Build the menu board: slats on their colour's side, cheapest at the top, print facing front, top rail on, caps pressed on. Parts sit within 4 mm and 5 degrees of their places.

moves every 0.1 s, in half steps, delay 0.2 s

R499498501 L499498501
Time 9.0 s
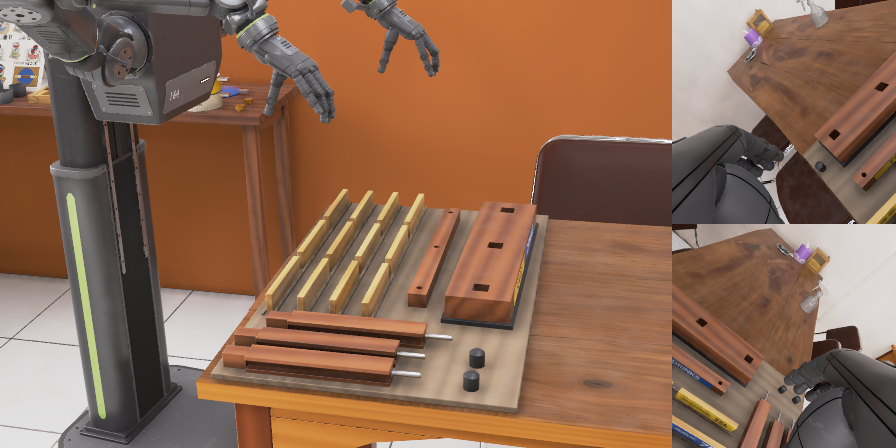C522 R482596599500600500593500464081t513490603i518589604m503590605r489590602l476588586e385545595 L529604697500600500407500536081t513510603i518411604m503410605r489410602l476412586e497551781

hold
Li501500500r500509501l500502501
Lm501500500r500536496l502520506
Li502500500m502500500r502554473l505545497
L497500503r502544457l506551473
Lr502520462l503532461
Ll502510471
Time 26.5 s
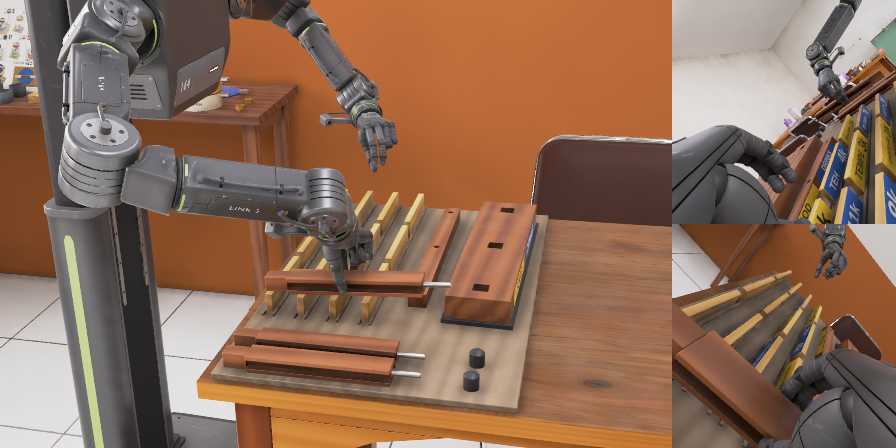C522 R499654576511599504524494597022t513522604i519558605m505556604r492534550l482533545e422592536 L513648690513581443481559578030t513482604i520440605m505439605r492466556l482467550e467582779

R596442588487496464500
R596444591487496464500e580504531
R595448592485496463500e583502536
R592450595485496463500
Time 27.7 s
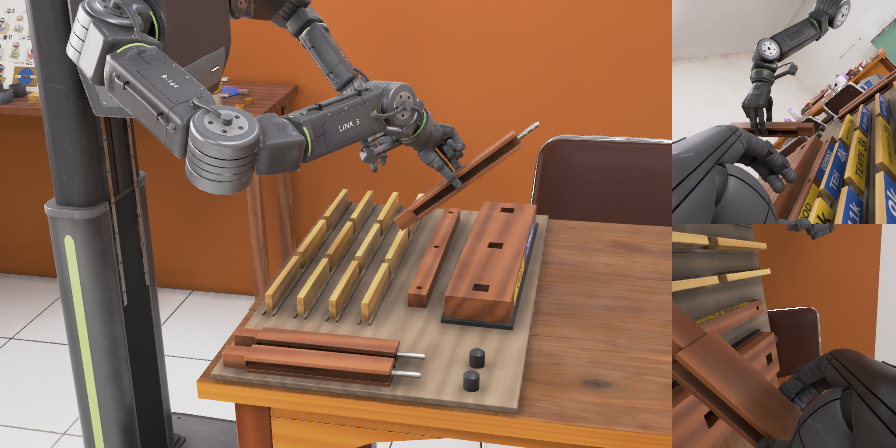C522 R546631620564575484516507598022t513522604i519558605m505556604r492535548l482535543e459596556 L513648690513581443481559578030t513482604i520440605m505439605r492466556l482467550e467582779

R572486620482496457500t501521493r500501499l500501499
R569490623483494456500 L496498499
R565492625482494454500
R562496625482494454500
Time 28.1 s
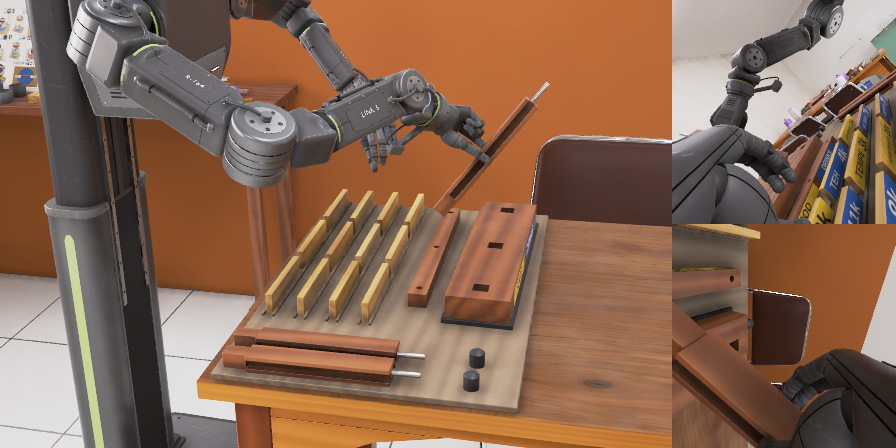C522 R559628638579558480516512598022t513522604i519558605m505556604r492535547l482535543e469600572 L513648690513581443481559578030t513482604i520440605m505439605r492466556l482467550e467582779

R561500621482496457500e532512636
R557512596485496465500e525498619
R550522564489496477500e520488595
R533522532494498486500e512488562
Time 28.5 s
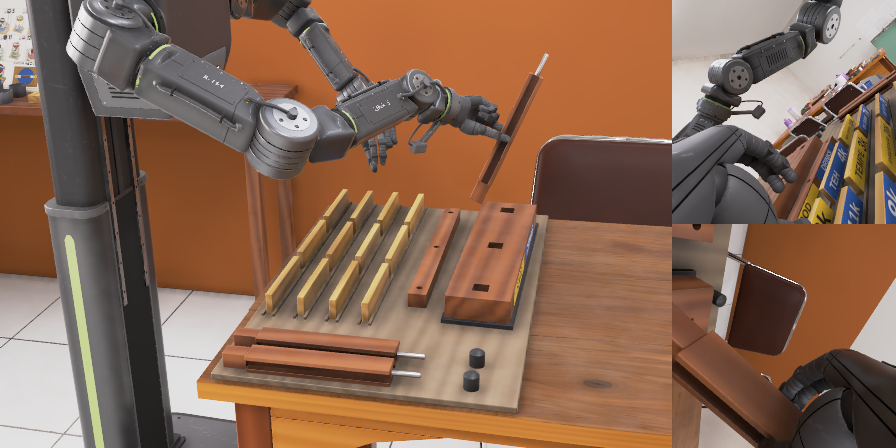C522 R570626657591535478517517597022t513522604i519558605m505556604r492536547l481536543e476603592 L513648690513581443481559578030t513482604i520440605m505439605r492466556l482467550e467582779

hold
hold
hold
R499500499
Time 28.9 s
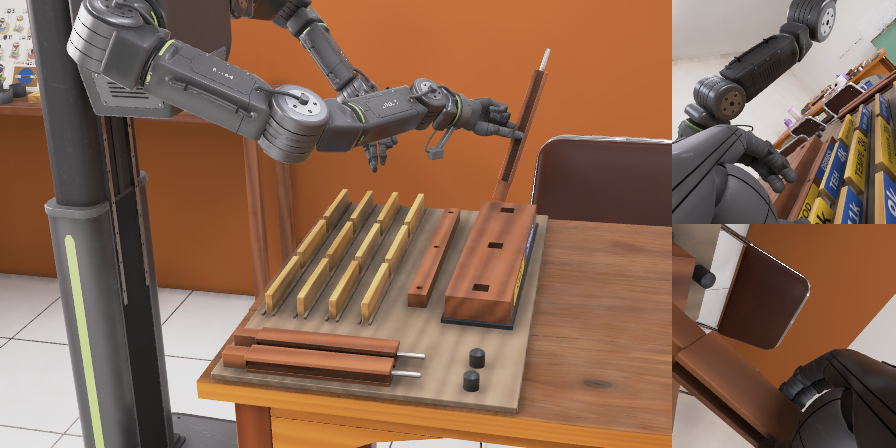C522 R577628666594525477518520596022t513522604i519558605m505556604r492536547l481536543e478602603 L513648690513581443481559578030t513482604i520440605m505439605r492466556l482467550e467582779

hold
hold
R497504497500500497500t500520493i499487496m500492497
R497508495498502496500
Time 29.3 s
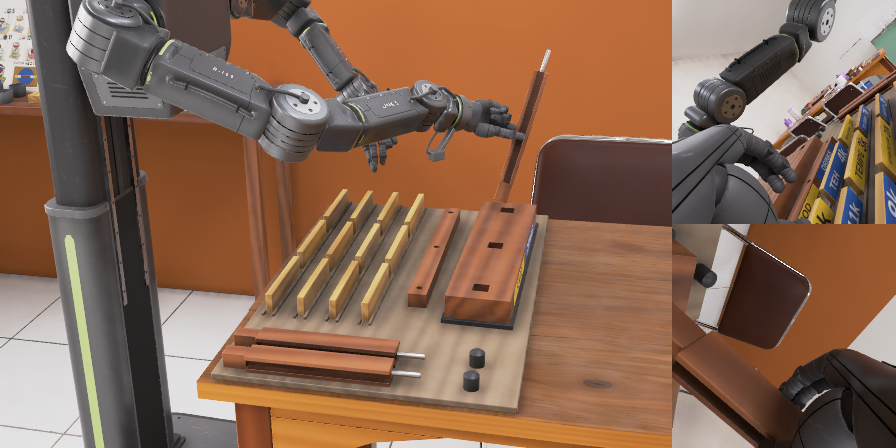C522 R578629666594524477518520596022t513522604i519558605m505556604r492536547l481536543e478602604 L513648690513581443481559578030t513482604i520440605m505439605r492466556l482467550e467582779

R497512495497504495500e496510510
R497512497498504493500e498506511
R499510499e500502508
R497510500500502497500e503498508
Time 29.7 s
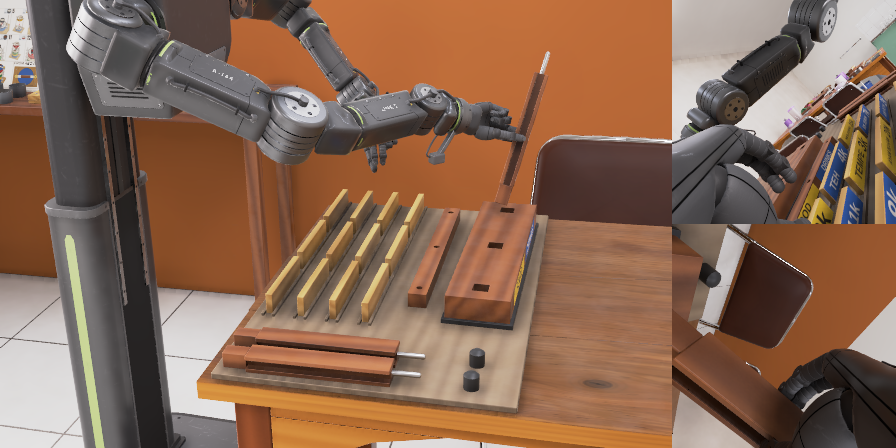C522 R578630665594523476519521596022t512522603i520557605m505556604r492536547l481536543e478603604 L513648690513581443481559578030t513482604i520440605m505439605r492466556l482467550e467582779

R501508501e505494512
R506508502t502520494e505490518
R509506505
R510504506
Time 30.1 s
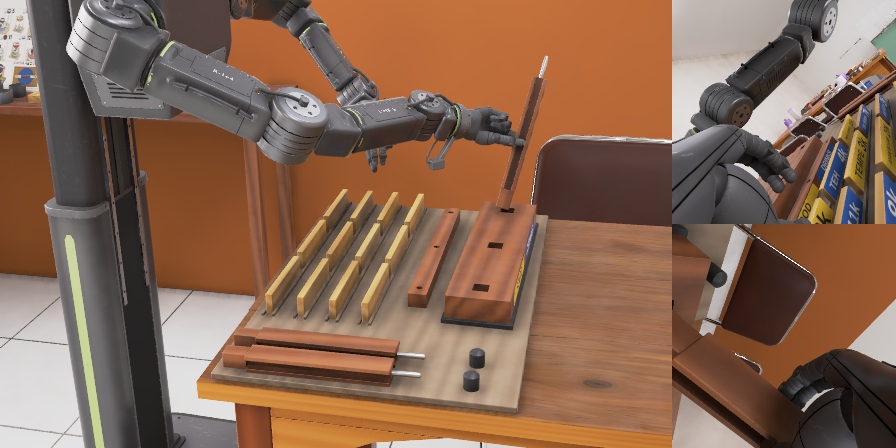C522 R578632665595521475521521596022t511522603i520557605m505556604r492536547l481536543e478603605 L513648690513581443481559578030t513482604i520440605m505439605r492466556l482467550e467582779

R512502508
R510500506
R503502500502500494500
R491502495506500490500e489522501
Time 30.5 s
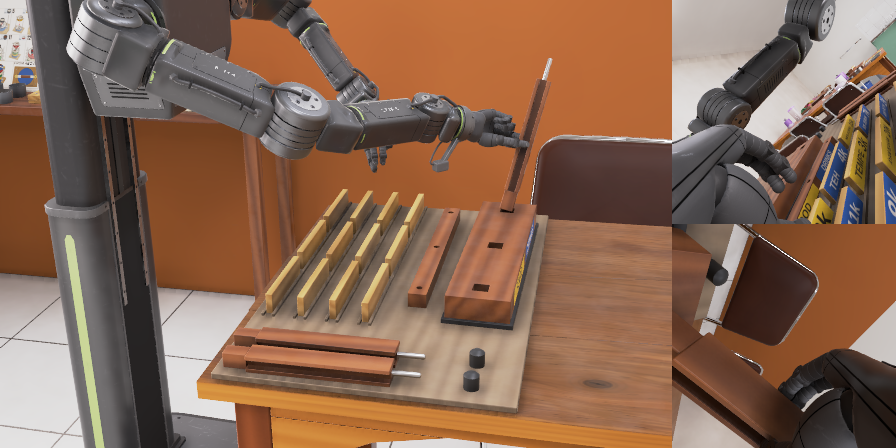C522 R580633667595521475521521596022t512522603i520557605m505556604r492536547l481536543e478602609 L513648690513581443481559578030t513482604i520440605m505439605r492466556l482467550e467582779

R478504489512500481500t503520494e474548485
R468506482514500472500e459568480
R460510478518500468500e445582483
R459514474516500466500e439584491
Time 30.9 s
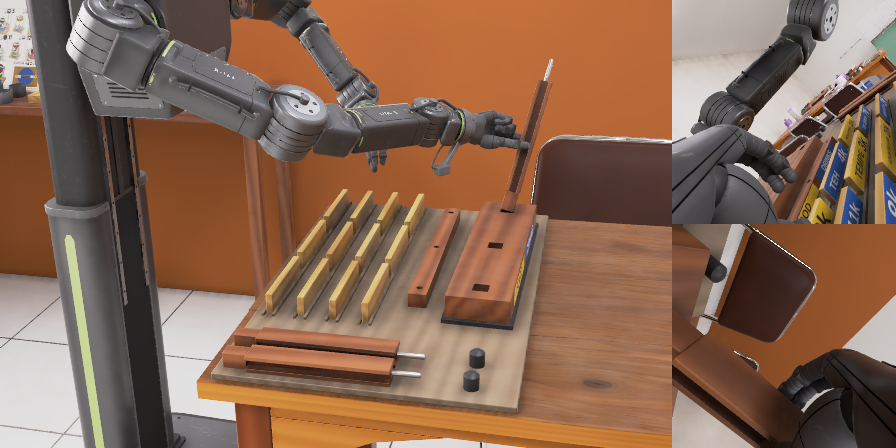C522 R580634667595517475522517596022t511522603i520557605m505556604r492536547l481536543e477604609 L513648690513581442481559578030t513482604i520440605m505439605r492466556l482467550e467582779

R462524474515500471500t505520494e443572498
R466534475511502475500e457550497
R476542482t506521494i500489498m500491497e477526498
R486546485504500493500e491510498
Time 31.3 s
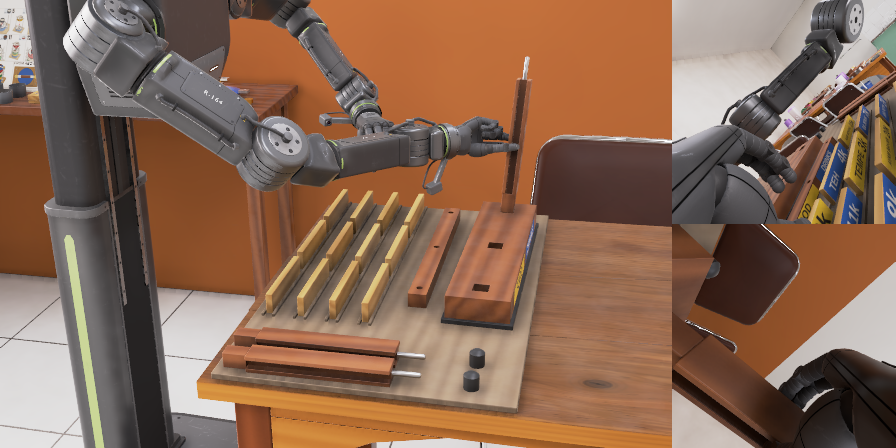C522 R574634664597503476523504597022t508522603i519557605m505556604r492536547l481536543e469616607 L513648690514581442481559578030t513482604i520440605m505439605r492466556l482467550e467582779

R494544492e501500499
R497540492e506496500
Re504496501
R497524492
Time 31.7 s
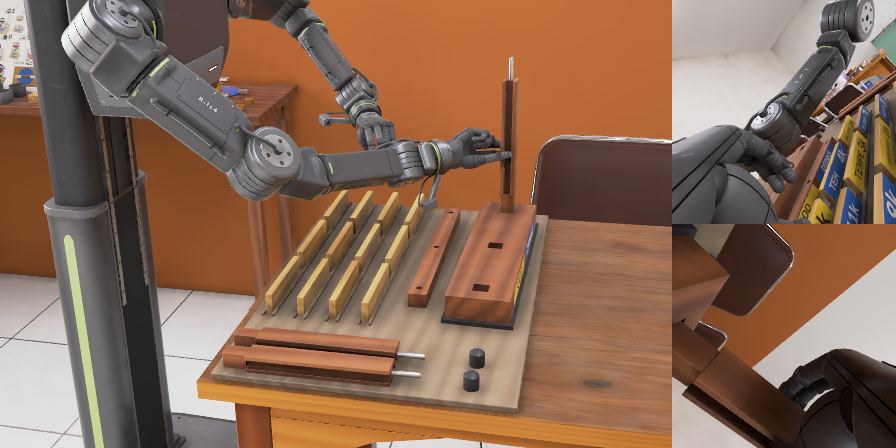C522 R572638663597496476524499597021t506524603i519558605m504557604r492536547l481536543e466619607 L513648690514581442481559578030t513482604i520440605m505439605r492466556l482467550e467583779

hold
hold
hold
hold
